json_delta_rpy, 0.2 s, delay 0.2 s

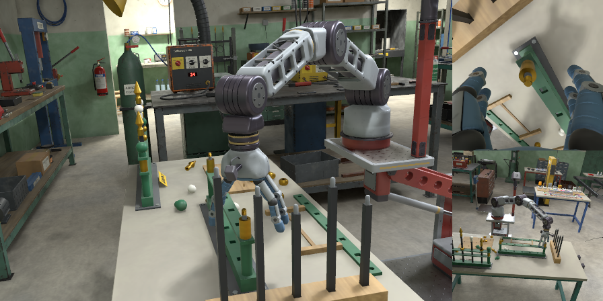R 840 525 152, -1 1 -100, 86 -51 -1, 122, tips 18 -70 148, 18 68 148, -18 69 149, -18 -70 148. Base. Camera 1012 1269 505, -17 -95 -26, -98 19 -5

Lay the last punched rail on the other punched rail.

{"arm": {"position": {"x": 0.0, "y": 0.0, "z": 8.5}, "grip": 0.93, "thumb": {"thumb_x": 0.0, "thumb_y": 13.3, "thumb_z": 0.4}, "index": {"index_x": 0.0, "index_y": -6.0, "index_z": 0.4}, "middle": {"middle_x": 0.0, "middle_y": -5.1, "middle_z": 0.2}, "ring": {"ring_x": 0.0, "ring_y": 5.7, "ring_z": 0.3}}}
